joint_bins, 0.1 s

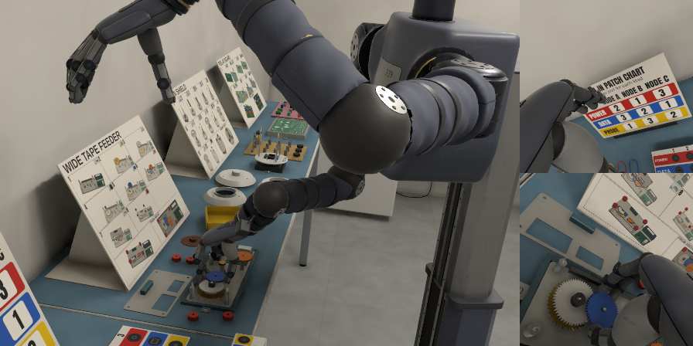R joints 1 11 -45 108 -27 -89 70, 403 -83 30, 0 0 -100, 90 -44 0, 35, tips 15 21 124, 24 71 125, 6 71 125, -10 43 56, -22 41 51. L joints 92 51 -58 103 70 -98 44, 560 254 503, 0 0 -100, -100 0 0, 96, tips 15 12 123, 21 -106 124, 4 -106 125, -13 -107 122, -28 -104 102. Torso joints 861. Base. Camera 475 1068 699, -12 -93 -35, -99 10 7

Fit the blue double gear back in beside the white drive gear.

128 128 128 128 128 128 128 91 128 124 128 128 130 128 128 130 128 128 128 128 128 128 128 128 128 128 128 128 128 128 255 128 128 128 128 128 128 128 128 128 128 128 128 128 128 128 128 128 128 128
